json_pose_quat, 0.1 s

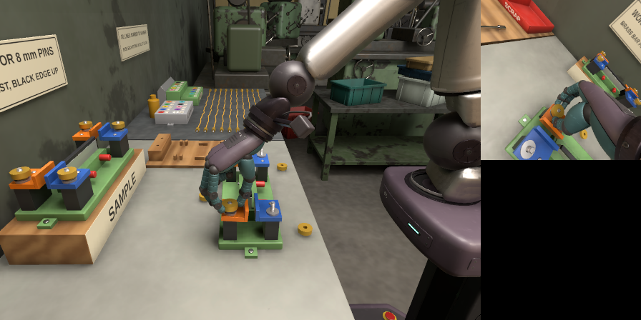R 509 73 97, 0 0 -100, 96 27 0, 22, tips 15 27 124, 24 64 125, 6 63 125, -10 43 56, -22 42 51. Base. Camera 502 531 408, -3 -90 -44, -100 2 1
{"arm": {"position": [0.509, 0.073, 0.097], "rotation": [0.000, 0.604, 0.797, 0.000], "gripper": 0.022, "thumb": [0.015, 0.027, 0.124], "index": [0.024, 0.064, 0.125], "middle": [0.006, 0.063, 0.125], "ring": [-0.010, 0.043, 0.056], "little": [-0.022, 0.042, 0.051]}, "base": [0.000, 0.000, 0.000]}

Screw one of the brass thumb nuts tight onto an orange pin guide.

{"arm": {"position": [0.508, 0.075, 0.095], "rotation": [0.000, 0.681, 0.732, 0.000], "gripper": 0.007, "thumb": [0.018, 0.039, 0.121], "index": [0.023, 0.060, 0.123], "middle": [0.006, 0.059, 0.123], "ring": [-0.010, 0.044, 0.055], "little": [-0.021, 0.042, 0.051]}}
